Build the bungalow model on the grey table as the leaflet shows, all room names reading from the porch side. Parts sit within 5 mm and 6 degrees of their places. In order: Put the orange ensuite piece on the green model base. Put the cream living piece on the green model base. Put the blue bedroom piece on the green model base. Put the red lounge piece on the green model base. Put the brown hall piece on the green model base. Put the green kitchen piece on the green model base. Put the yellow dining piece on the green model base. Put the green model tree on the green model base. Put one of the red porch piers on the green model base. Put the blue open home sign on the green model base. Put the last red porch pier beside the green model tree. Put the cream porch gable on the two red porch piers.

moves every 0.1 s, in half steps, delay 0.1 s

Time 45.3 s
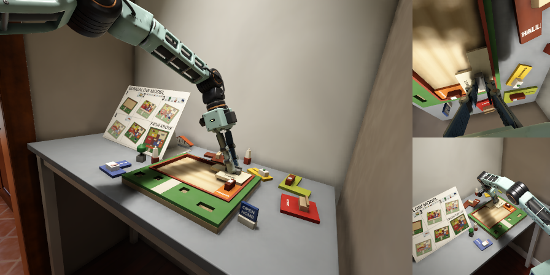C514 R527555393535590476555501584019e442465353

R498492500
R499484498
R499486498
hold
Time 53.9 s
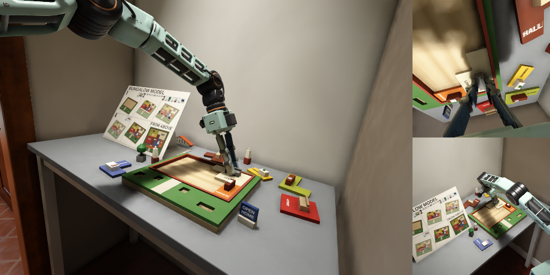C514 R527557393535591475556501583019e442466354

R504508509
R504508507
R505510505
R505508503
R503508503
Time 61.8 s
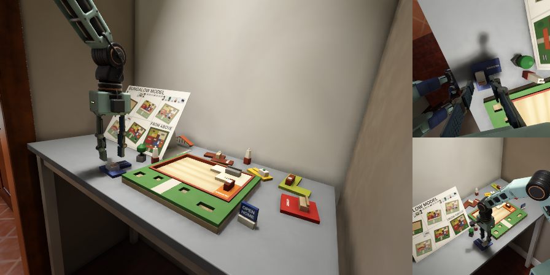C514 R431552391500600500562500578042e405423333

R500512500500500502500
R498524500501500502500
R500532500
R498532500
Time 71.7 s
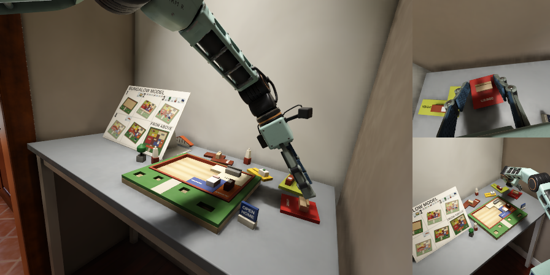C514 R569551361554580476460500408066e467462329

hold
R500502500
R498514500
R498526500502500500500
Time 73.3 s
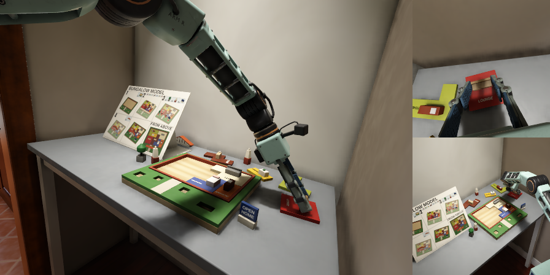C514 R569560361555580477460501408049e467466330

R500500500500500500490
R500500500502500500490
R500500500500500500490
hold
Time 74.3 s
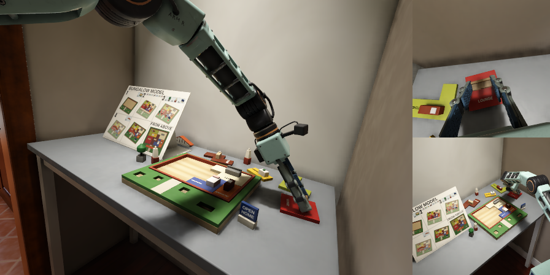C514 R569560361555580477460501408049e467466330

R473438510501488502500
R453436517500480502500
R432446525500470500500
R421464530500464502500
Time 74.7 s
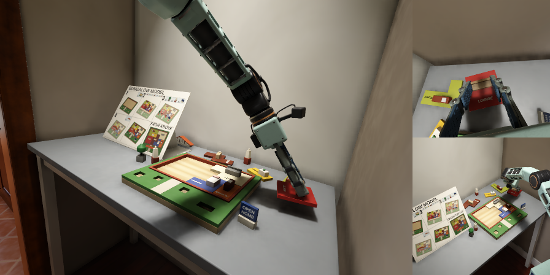C514 R564549363557580482469501405049e462453327

R417480529500464502500
R418490532498464501500
R416496533498464501500
R416498531500464502500
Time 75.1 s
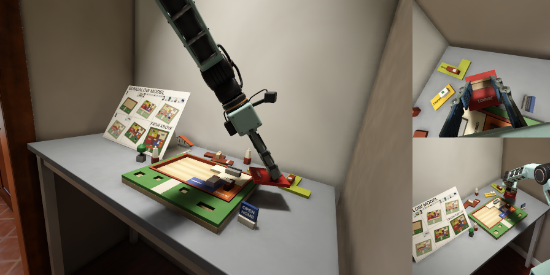C514 R546543370560580498496501400049e450437324

R418500532500462502500
R416500531500462502500
R416500531500464502500
R416500531500464502500
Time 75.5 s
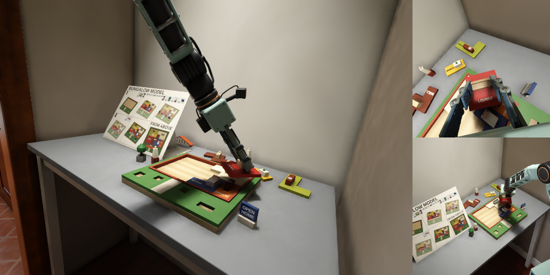C514 R527543377558580515525500403049e441428321

R418500532500462500500
R418502532500462500500
R421502528500466502500e468484496
R426504525500470502500e495486476
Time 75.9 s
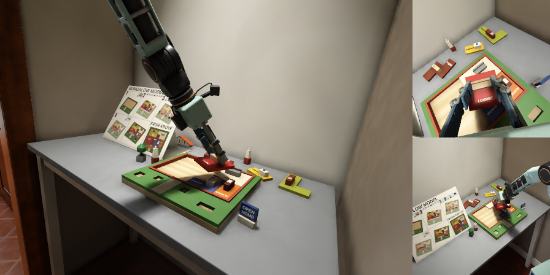C514 R509543384552580531551500414049e430422321

R426508525500468500500e520488460
R421510528500464500500e531494456
R423512531500464500500
R427520530500466502500
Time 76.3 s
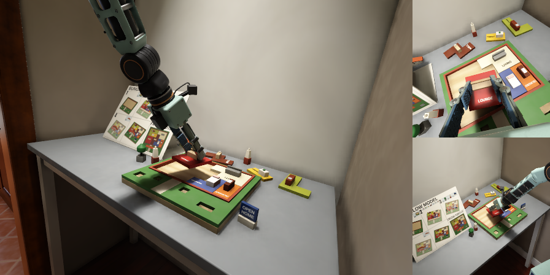C514 R492544390543580542571500429049e432420314

R445526524501474502500
R466530512502484500500
R484520506502492500500
R493510502
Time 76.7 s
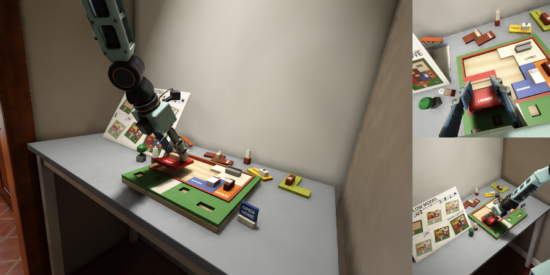C514 R480549395534580550583500444049e441423311

hold
hold
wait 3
R502500499
hold
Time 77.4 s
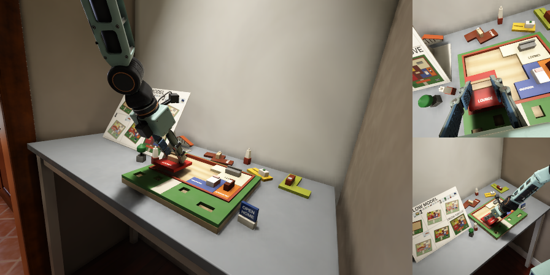C514 R479551395533580550583500445049e443424310

hold
hold
R500504500
R500508500
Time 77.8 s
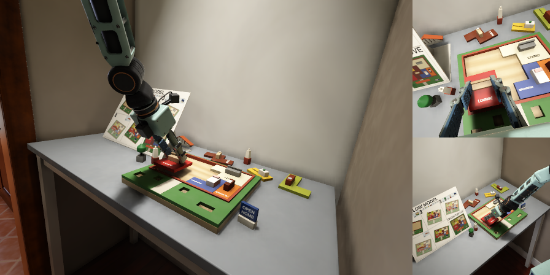C514 R480551395533580550583500445049e443424310

R500510500502498500500
R500510500
R500510500
R500510500
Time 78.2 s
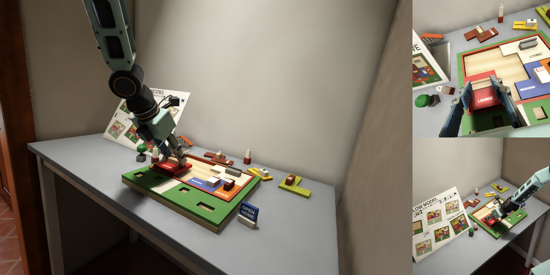C514 R480553395533580551584501446049e446425310

R498510500
R498508500
R496510499
R498510500500500500510
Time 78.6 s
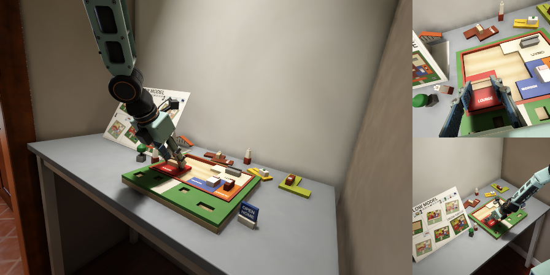C514 R479555395533579551584501446049e448427310

R498508500500502500509
hold
hold
hold
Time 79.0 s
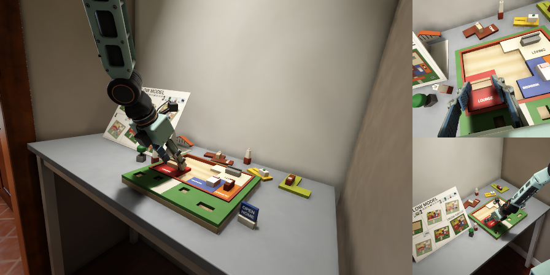C514 R479556395533580551583501445058e449428310

hold
R500480500
R502458500
R500438498
R500428500
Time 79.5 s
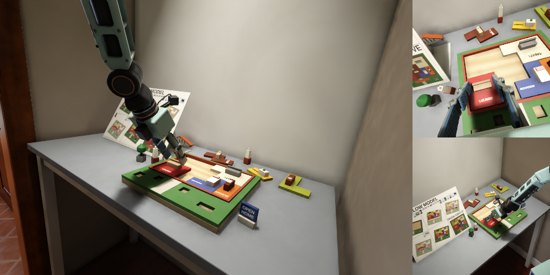C514 R479550395533579551583501445058e445425309

R500438500
R500456502
R502480500
R502494500
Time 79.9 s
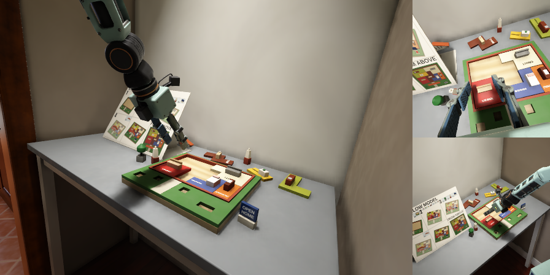C514 R479538395533579551584501445058e431417308

hold
hold
B501500500
B509499500
B523498500
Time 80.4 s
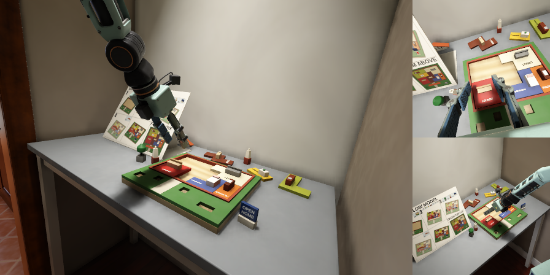C514 R479538395533579551584501445058e430416308

B538498500
B549497500
B554497500
B553497500
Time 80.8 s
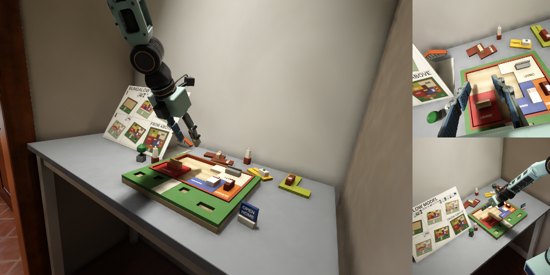C514 R491538404533579551583501445058e441416317

B545497501
B533497501
B518499500
hold
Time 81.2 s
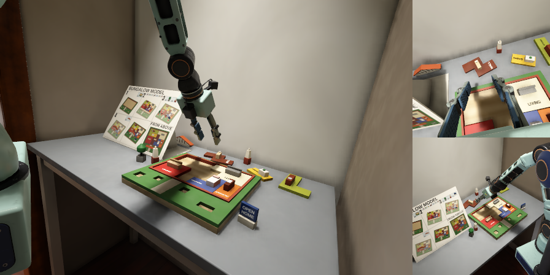C514 R507539416533580551584501445058e457416330

hold
hold
hold
hold
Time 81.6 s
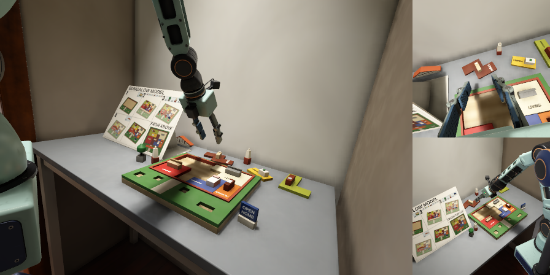C514 R508538417533579551584501445058e458416330

hold
R508506516498494501474
R520514538493488504500
R533522561488482505500
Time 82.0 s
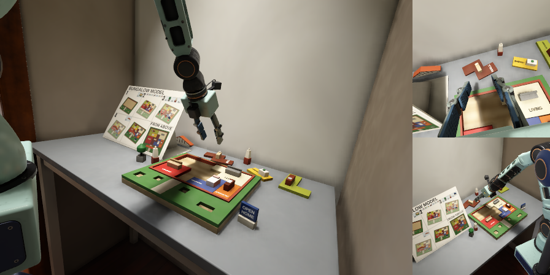C514 R509539419530581551585501448054e458417332

R538524575486476505500e491548599
R541532569485476505500e515558584
R539536561487480503500
R523536541491486502500
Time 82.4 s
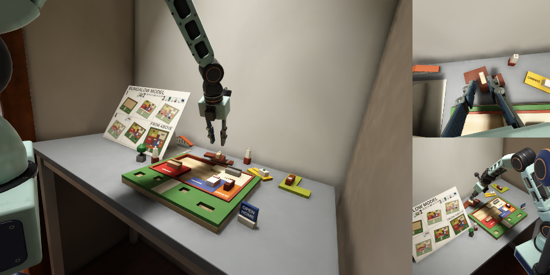C514 R517546434518587546593500463032e456427352

R511532521
R504518507500498500500
hold
hold
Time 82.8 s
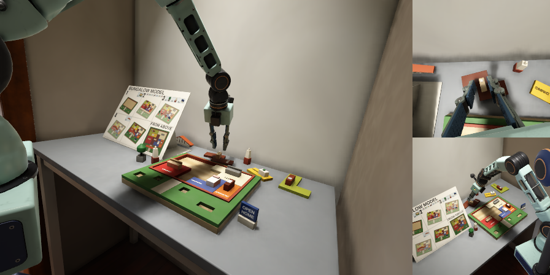C514 R519551439515589544595500468032e460435360

hold
hold
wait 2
R500498502
hold
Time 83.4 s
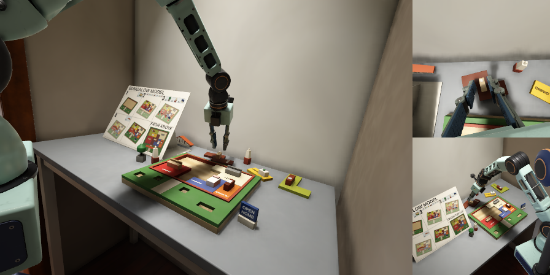C514 R519551439515588544595500468032e460434360

hold
hold
R500512498502500500500
R500524498
R500532498502502500500
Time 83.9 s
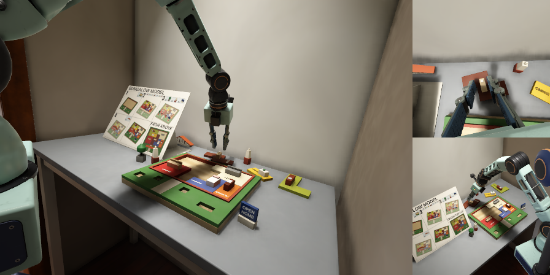C514 R519552439515588545595500468032e461435359

R498534500
R500530500
R500522500
R500510500
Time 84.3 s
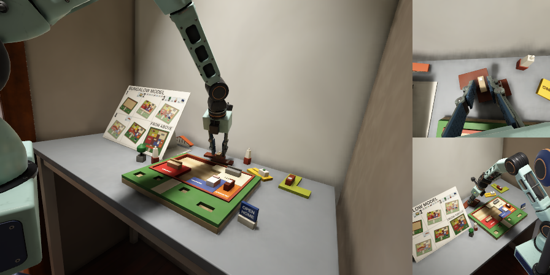C514 R519559439515588545594501467032e464438360

hold
hold
R500500500500498500468
hold
